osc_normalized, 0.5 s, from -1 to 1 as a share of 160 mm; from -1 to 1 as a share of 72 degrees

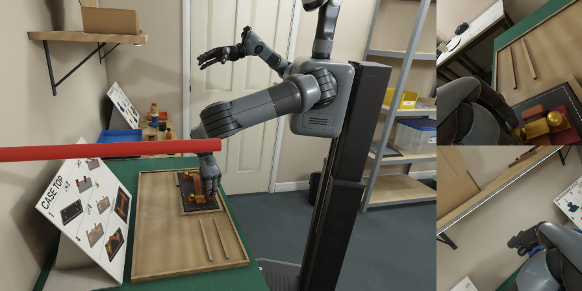R 460 -118 1330, 35 85 -40, 91 -40 -5, 96, tips 17 -13 122, 29 106 123, 6 107 125, -18 107 121. L 400 158 874, -1 1 -100, 64 -77 -2, 6, tips 16 -36 123, 25 -60 125, 6 -58 124, -13 -41 61. Base. Camera 218 1036 1440, 15 -91 -38, -98 -19 5

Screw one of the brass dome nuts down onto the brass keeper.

[0.000, 0.000, 0.000, 0.000, 0.000, 0.000, -1.00, 0.000, 0.000, 0.000, 0.000, 0.000, 0.000, 0.000, 0.000, 0.000, 0.000, 0.000, 0.000, 0.003, 0.001, 0.027, -0.002, 0.000, 0.225, 0.77, -0.007, 0.071, 0.015, 0.000, -0.046, 0.009, 0.000, -0.037, 0.004, -0.001, 0.000, 0.007, 0.000, 0.000, 0.000]
